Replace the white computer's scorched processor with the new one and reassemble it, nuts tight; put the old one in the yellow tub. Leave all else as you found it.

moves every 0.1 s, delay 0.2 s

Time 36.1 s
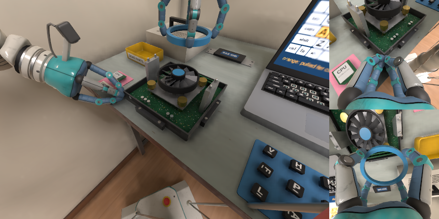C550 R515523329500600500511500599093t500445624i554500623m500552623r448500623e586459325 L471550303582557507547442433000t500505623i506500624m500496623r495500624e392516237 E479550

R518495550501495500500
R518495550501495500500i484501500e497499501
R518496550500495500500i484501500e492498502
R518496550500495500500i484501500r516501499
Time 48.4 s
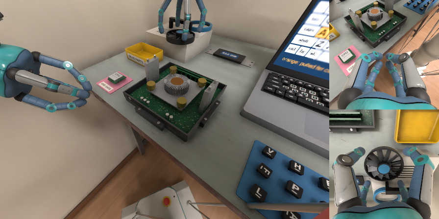C550 R513531357500600500491500600101t500442623i558500623m500557623r442500623e577465326 L459540293582557507547442433014t500514623i513500623m500486623r486500623e381512226 E479550

R496492475500515500500t500506500i488500500m500488500r513500500e502492500
R495495470500520500500t500504500i488500500m500488500r512500500
R494498467499523500500t500504500i488500500m500488500r512500500
R494500465499525500500t500506500i488500500m500488500r512500500
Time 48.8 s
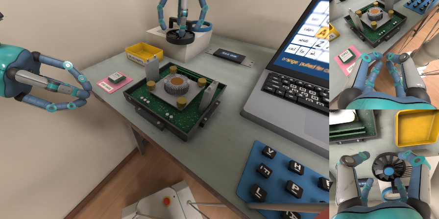C550 R512528350500600500506500600077t500454623i545500623m500545623r456500623e578462326 L459540293582557507547442433014t500514623i513500623m500486623r486500623e381512226 E479550

R494501465500526500500t500512500i488500500m500488500r512500500
R494502467500525500500t500512500i488500500m500488500r512500500
R494504468499523500500t500512500i489500500m500489500r511500500
R495506472499519500500t500513500i495500500m500494500r505500500
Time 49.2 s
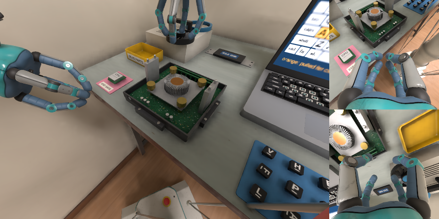C550 R509528336500600500542500591056t500461623i531500623m500531623r469500623e579462326 L459540293582557507547442433014t500514623i513500623m500486623r486500623e381512226 E479550

R496508478500514500500t500509500i497500500r502500500
R497509485500510500500t500510496i484500493m500484493r516500493
R498509491500507500500t500503500i497500500m500498500r502500500e496504500
R500505496t500511495i486500493m500485493r514500493e498502500
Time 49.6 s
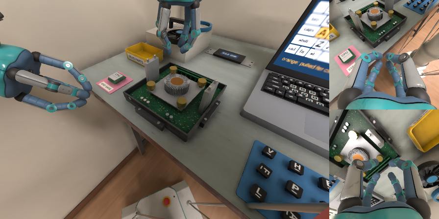C550 R506531324500600500566500575031t500477623i522500623m500521623r478500623e577464326 L459540293582557507547442433014t500514623i513500623m500486623r486500623e381512226 E479550

R500501498t500521488i475500482m500475482r525500483
Rt500498501i506500502m500506502r495500502 L500499499500500501500
hold
Rt500489506i513500507r487500507 L501499499
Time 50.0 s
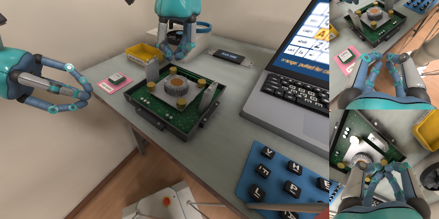C550 R506534322500600500570500571003t500490618i507500617m500507617r493500616e576466326 L459541293582557507547442433014t500514623i513500623m500486623r486500623e381512226 E479550

Rt500499502i502500503m500501503r498500503
R500500500t500503501m500498501
R500501500t500505500i495500500m500496500r504500500
R501502499t500505500i495500500m500495500r505500500
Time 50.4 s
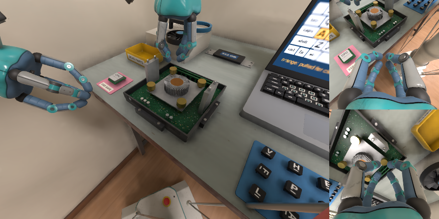C550 R506534322500600500570500571023t500481623i518500623m500518623r482500623e576466326 L459541293581558507547442433014t500514623i513500623m500486623r486500623e381512226 E479550

R501502499t500505500i495500500m500495500r505500500
R501503499t500505500i495500500m500495500r505500500
R500503499t500505500i495500500m500495500r505500500
R500503499t500505500i495500500m500495500r505500500
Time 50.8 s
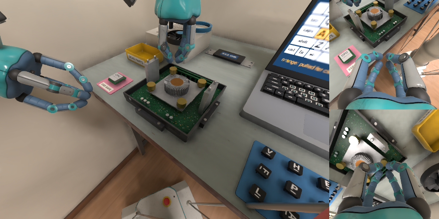C550 R506535322500600500570500571012t500487623i513500623m500513623r487500623e576466326 L459541293581558507547442433014t500514623i513500623m500486623r486500623e381512226 E479550

R500503500t500505500i494500500m500495500r505500500
R500503500t500505500i494500500m500494500r506500500
R500502499t500503498i495500497m500495497r505500497
R501502499t500506497i491500496m500491496r509500496
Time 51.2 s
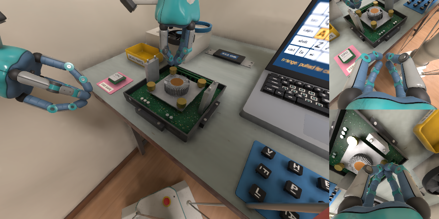C550 R506537322500600500570500571002t500492624i508500624m500508624r492500624e576468326 L459541293581558507547442433014t500514623i513500623m500486623r486500623e381512226 E479550

R501502499i491500495r509500495
Rt500506497
R500502499
R500508499m500492496
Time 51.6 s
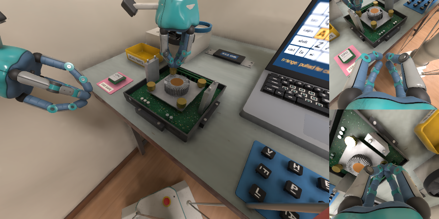C550 R506539322500600500570500571000t500493624i507500624m500507624r493500624e576469326 L459541293581558507547442433014t500514623i513500623m500486623r486500623e381512226 E479550

R500514499500496501500
R500512500500475500500
R500512500500453499500i492500496r508500496e497500501
R501512500499443499500e497498501
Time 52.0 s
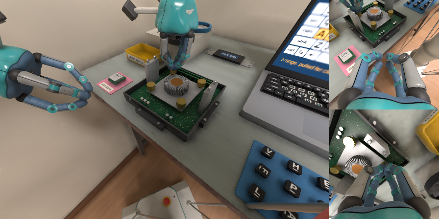C550 R506540322500600501568500573000t500493624i507500624m500507624r493500624e575470327 L459541293581558507547442433014t500514623i513500623m500486623r486500623e381512226 E479550

R501512500499441500500e498501500
R501512500500440500500e498502500
R501512500500440499500
R501512500500440499500
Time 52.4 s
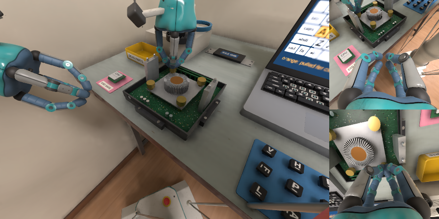C550 R506540322499600500498500600000t500494624i507500624m500506624r493500624e575466327 L459540293581558507547442433014t500514623i513500623m500486623r486500623e380511227 E479550

R501512500500440499500
R502512500500440499500e496503500
R501513500500444499500e496501500
R501513500499465499500
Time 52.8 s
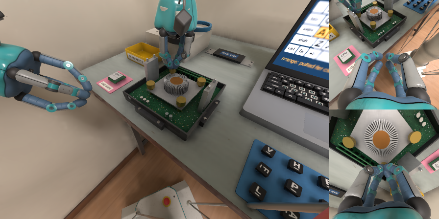C550 R505540322499600501421499561000t500494624i507500624m500506624r493500624e574465327 L459540293581558507547442433014t500514623i513500623m500486623r486500623e380511227 E479550

R501513500499487500500
hold
hold
R501510500
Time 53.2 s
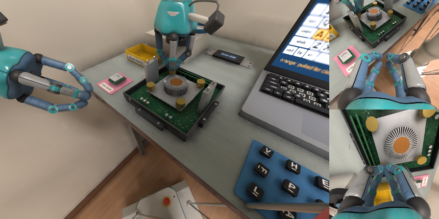C550 R505541322499600500401499512000t500494624i507500624m500506624r493500624e574464327 L459541293581558507547443433014t500514623i513500623m500486623r486500623e381512227 E479550

R501508500500496499500
R501508500500475499500
R501508500500453499500
R501508500500444500500
R501508500500442500500e496501500
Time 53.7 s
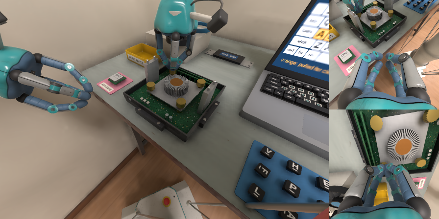C550 R506540322500600500400500496000t500494624i507500624m500506624r493500624e574464327 L459541293581558507547442433014t500514623i513500623m500486623r486500623e381512226 E479550

R501508500500441500500e495500500
R501508499501441499500e497500501
R501508499501441500500e496502500
R501508499500441500500e497503500
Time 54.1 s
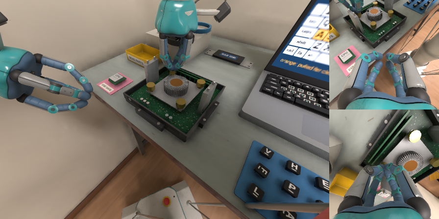C550 R506541322500600500437500422000t500494624i507500624m500506624r493500624e573463327 L459541293581558507547442433014t500514623i513500623m500486623r486500623e381512226 E479550

R501508499500441500500e496503500
R501508499500441500500e496504500
R500508499500441499500e497501501
R500508499500441500500e498503500
